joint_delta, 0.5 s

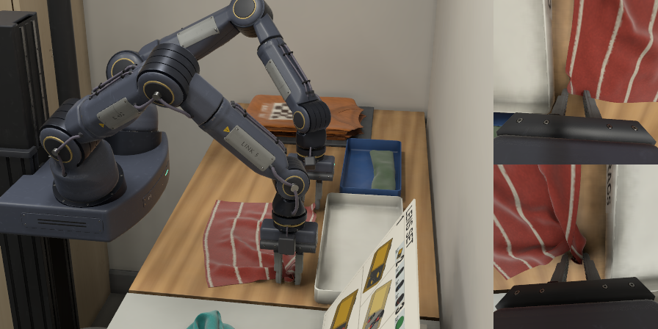R joints 15 51 8 87 -38 46 -72, 528 -274 16, 0 -1 -100, 100 0 0, 28. L joints -3 63 17 81 -45 52 -45, 535 61 16, 0 -1 -100, -100 1 0, 28. Torso joints 530. Base. Camera 703 -1640 893, -17 90 -41, 98 18 -1

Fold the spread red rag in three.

R504372506638508493512504 L471391509640516493562505 B500500500
